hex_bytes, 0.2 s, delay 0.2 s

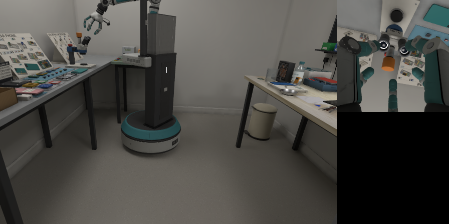R -644 22 1795, -52 85 -1, -54 -34 -77, 80, tips 0 -48 147, 45 -15 147, 28 39 146, -28 39 146, -45 -15 146. Base. Camera 1097, 2 38 93, 100 -5 0

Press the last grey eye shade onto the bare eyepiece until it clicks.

6766B77E28008008007DA800800800800800800800800800800800800800800800800800800
